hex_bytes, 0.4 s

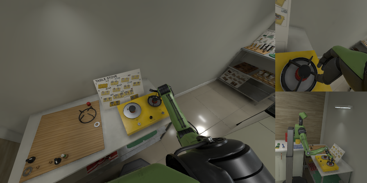R 193 621 495, 0 100 0, 39 0 92, 20, tips 15 29 125, 24 64 126, 6 64 125, -10 40 66. Base. Head -18 48. Camera 1614, 0 74 67, 100 0 0

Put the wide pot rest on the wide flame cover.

8058037ED7F4808800CB9800800800800800800800800800800800800800800800800800
